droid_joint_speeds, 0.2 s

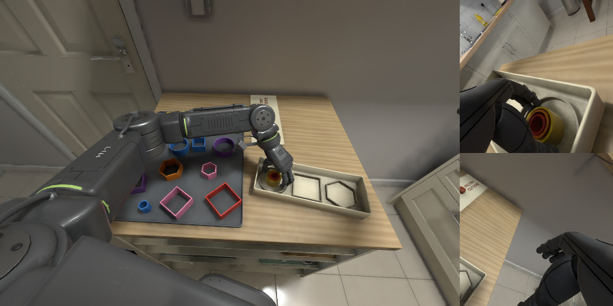R joints -6 124 23 118 -78 57 -136, 466 -295 321, 0 0 -100, 100 0 0, 81, tips 13 -10 103, 18 89 104, 3 90 105, -11 90 102, -24 88 86. L joints 70 25 -82 86 104 -69 -62, 461 -10 34, 0 0 -100, 44 90 0, 56, tips 13 -5 104, 20 -73 105, 6 -73 105, -8 -34 52, -18 -33 47. Torso joints 704. Base. Head 18 51. Camera 126 23 529, 60 20 -77, 32 -95 0

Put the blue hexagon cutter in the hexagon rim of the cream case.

[0.00, 0.00, 0.00, 0.00, 0.00, 0.00, 0.00, 0.00, 0.000, 0.000, 0.000, 0.000, 0.000, 0.000, 0.000, 0.000, 0.000, 0.000, 0.000, 0.000, 0.000, 0.000, 0.000, 0.04, 0.01, 0.02, 0.05, 0.02, -0.03, 0.05, 0.30, 0.000, 0.000, 0.000, 0.000, 0.000, 0.000, 0.000, 0.000, 0.000, 0.000, 0.000, 0.000, -0.001, 0.000, 0.011, 0.000, 0.000, 0.000, 0.00, 0.00, 0.00]
